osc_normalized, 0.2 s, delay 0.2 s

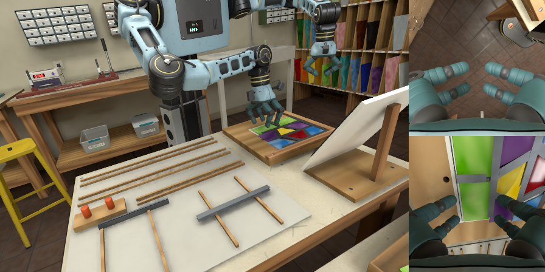R 372 22 889, 16 -4 -99, 96 -25 16, 56, tips 19 -36 119, 19 36 119, -19 36 119, -19 -36 119. L 397 332 979, 0 0 -100, -86 -51 0, 20, tips 19 18 109, 19 -18 109, -19 -18 109, -19 18 109. Base. Camera 818 -554 1211, -74 52 -43, 62 77 -13

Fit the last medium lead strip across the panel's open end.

[0.007, -0.030, 0.040, 0.019, 0.069, 0.000, -0.02, 0.000, 0.000, 0.000, 0.000, 0.000, 0.000, 0.000, 0.000, 0.000, 0.000, 0.000, 0.000, 0.000, 0.000, 0.000, 0.000, 0.000, 0.000, 0.64, 0.000, 0.000, 0.000, 0.000, 0.000, 0.000, 0.000, 0.000, 0.000, 0.000, 0.000, 0.000, 0.000, 0.000, 0.000]
